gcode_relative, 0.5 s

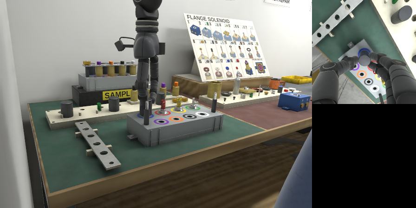R 591 84 105, -2 -1 -100, 76 -64 -1, 25, tips 0 -25 176, 15 22 177, -15 23 178. Base. Camera 55 386 268, 81 -51 -28, -52 -85 4

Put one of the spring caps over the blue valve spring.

G91 G1 X1.2 Y0.5 Z-0.2 A-0.1 B-0.3 C-53.7 S10.7
